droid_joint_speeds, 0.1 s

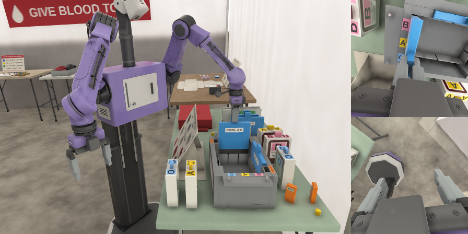R joints 157 -14 -37 124 48 -58 -39, 374 -406 323, 0 0 -100, 0 -100 0, 94. L joints 152 -10 -17 116 38 -49 22, 446 317 277, 0 0 -100, 63 -77 0, 12. Torso joints 781. Base. Camera 1016 -671 724, -66 66 -36, 72 69 -5

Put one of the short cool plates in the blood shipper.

[0.00, 0.00, 0.00, 0.01, 0.00, 0.00, -0.01, 0.00, -0.19, 0.07, 0.04, -0.01, -0.02, 0.24, -0.10, 1.00, 0.000, 0.000, 0.000, 0.00]
